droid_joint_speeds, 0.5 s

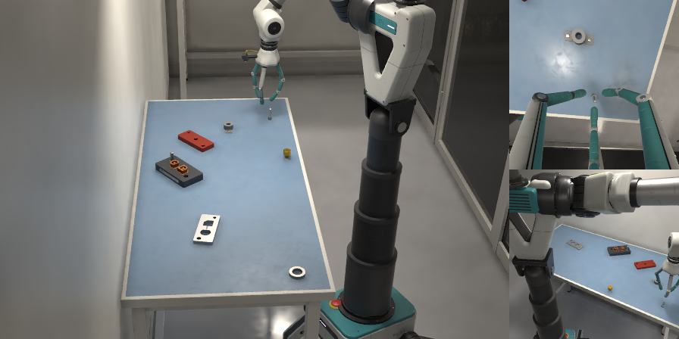R joints 57 124 -109 113 -98 38 -53, 76 -598 941, 1 -10 -100, -72 -69 6, 37, tips 0 -25 199, 22 12 199, -21 13 200. Torso joints 527. Base. Camera 1282 1504 2113, -42 -75 -52, -88 48 1

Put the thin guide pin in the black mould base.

[0.04, -0.02, -0.18, -0.10, 0.19, -0.10, -0.24, 0.79, 0.000, 0.000, 0.000, 0.000, 0.000, 0.000, 0.000, 0.000, 0.000, 0.000, 0.000, 0.000, 0.000]
